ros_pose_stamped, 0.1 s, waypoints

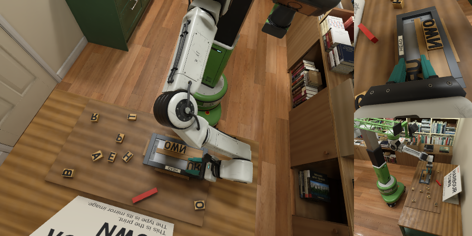R 720 192 47, 19 -71 -68, -97 -25 0, 41. Base. Camera 862 155 794, -38 -16 -91, -49 87 6
pose: {position: {x: 0.7197, y: 0.1924, z: 0.0470}, orientation: {x: 0.726, y: -0.560, z: 0.317, w: 0.243}}
gripper: {position: 0.0408}
base: {forward: 0.0000, left: 0.0000, turn_left: 0.000}

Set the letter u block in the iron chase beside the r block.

pose: {position: {x: 0.7197, y: 0.1935, z: 0.0467}, orientation: {x: 0.726, y: -0.560, z: 0.316, w: 0.243}}
gripper: {position: 0.0498}
base: {forward: 0.0002, left: 0.0001, turn_left: 0.000}
